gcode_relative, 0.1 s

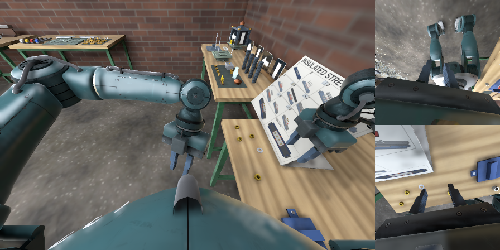R 323 -335 127, 0 -1 -100, -100 2 0, 52. L 268 22 121, -37 19 -91, -45 -89 0, 29. Base. Head 0 46. Camera 111 0 456, 70 0 -72, 0 -100 0

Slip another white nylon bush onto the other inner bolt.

T1 G91 G1 X-15.5 Y-14.6 Z-0.2 A-0.8 B0.0 C-0.9 S39.7
